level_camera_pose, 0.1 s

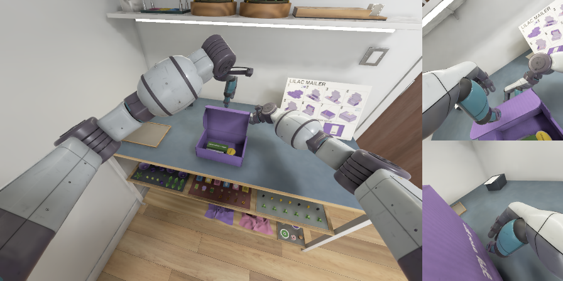R 88 576 660, -70 60 -39, -42 10 90, 10, tips 21 42 153, 30 73 154, 6 73 154. L 79 351 617, 2 100 8, -28 9 -95, 47, tips 21 -24 153, 30 -92 155, 6 -92 154. Base. Head 0 45. Camera 1447, 0 71 71, 100 0 0
R522644415430560461458510590010t500500500i500500500m500500500 L520588404502600508472509405047t500500500i500500500m500500500 B500500500 E500500

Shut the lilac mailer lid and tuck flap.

R522644414430560461458510590010 L519591402502600508472509405047 E499500
